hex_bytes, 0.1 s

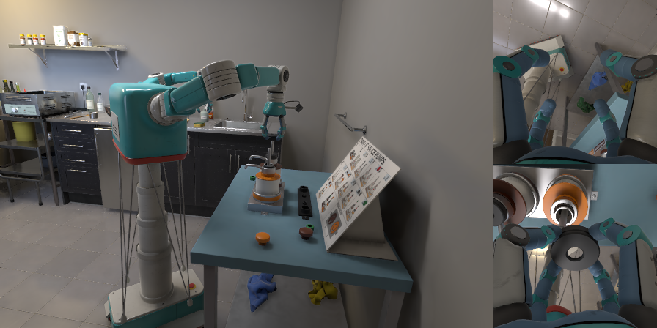R 106 209 1044, 0 100 0, -78 0 -62, 41, tips 0 -27 122, 27 0 122, 0 28 122, -28 0 122. L -259 218 1815, 0 100 0, 50 0 86, 70, tips 0 42 123, 41 0 123, 0 -41 123, -42 0 123. Base. Camera 500, 1 29 96, 100 -4 0

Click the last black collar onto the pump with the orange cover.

7B77E180D800800800C9F800800800800800800800800800800800800800800800800800800727800800800800800800800800800800800800800800800
